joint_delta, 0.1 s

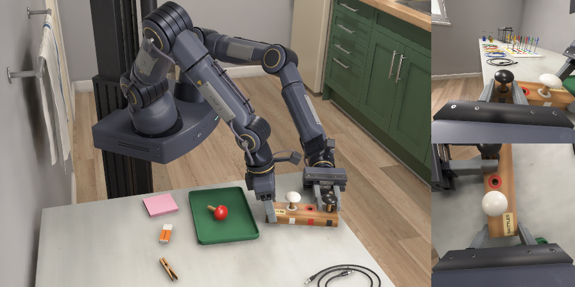R joints 25 36 5 99 -24 28 157, 507 -349 23, 24 8 -97, 32 -95 0, 59. L joints -20 94 8 45 97 36 38, 639 -292 37, 34 -93 -17, -94 -34 0, 36. Torso joints 491. Camera 764 -1320 773, -34 80 -49, 92 39 0

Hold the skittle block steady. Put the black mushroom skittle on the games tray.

R499500499500499498500490 L500501500499499501505464
